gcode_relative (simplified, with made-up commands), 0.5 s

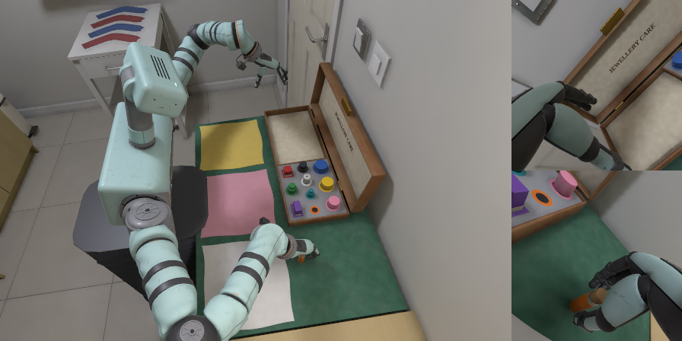R 493 -281 39, 0 0 -100, 100 0 0, 34, tips 13 15 105, 18 61 105, 3 61 105. L 494 248 263, 0 0 -100, -100 0 0, 81, tips 13 10 103, 18 -89 104, 3 -90 105. Base. Camera 374 -582 883, 3 60 -80, 99 -13 -7

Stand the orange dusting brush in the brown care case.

T1 G91 G1 X0.0 Y0.0 Z0.0 A0.0 B0.0 C0.0 S14.4
T1 M100 (thumb) 0.2 8.5 0.1
T1 M100 (index) 0.0 -8.2 0.0
T1 M100 (middle) 0.0 -9.1 0.1
